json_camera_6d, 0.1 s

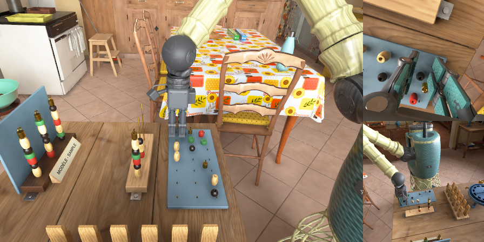R -14 23 701, -3 84 54, -3 -54 84, 28. Camera 427, 4 -84 -54
{"arm": {"position": [-0.014, 0.023, 0.701], "rotation": [-0.999, -0.014, -0.043, -0.029, -0.543, 0.839], "gripper": 0.028}}

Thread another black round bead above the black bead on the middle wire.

{"arm": {"position": [-0.015, 0.029, 0.706], "rotation": [-0.999, -0.015, -0.043, -0.028, -0.542, 0.840], "gripper": 0.028}}
